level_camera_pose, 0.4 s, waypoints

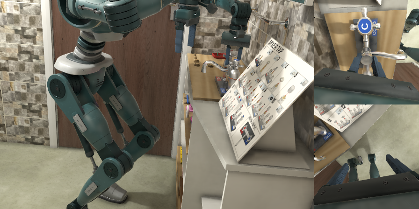R 110 235 1094, 0 100 0, -42 0 -91, 110. L 334 338 1310, 0 100 -1, -95 0 32, 32. Base. Camera 1204, 3 38 92, 100 -7 0
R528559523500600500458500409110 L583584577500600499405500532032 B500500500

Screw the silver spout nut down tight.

L583584577500600499405500532044
